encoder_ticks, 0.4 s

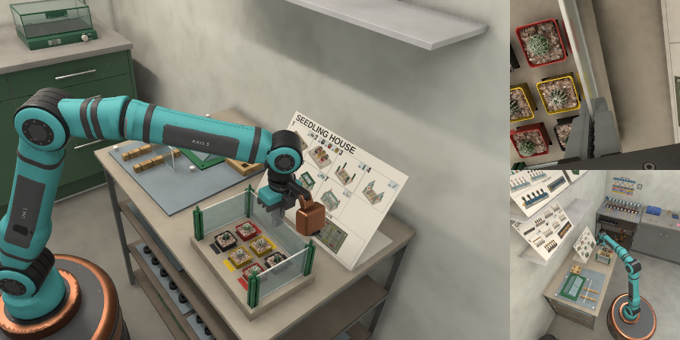R joints 49 18 82 0 80 51, 569 -587 115, 0 0 -100, 98 -18 0, 2. Base. Camera -60 -1062 865, 60 54 -60, 69 -72 4
2606,2251,2981,2047,2957,2632,2,0,0,2048

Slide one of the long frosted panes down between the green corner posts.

2607,2251,2981,2047,2958,2631,30,0,0,2048
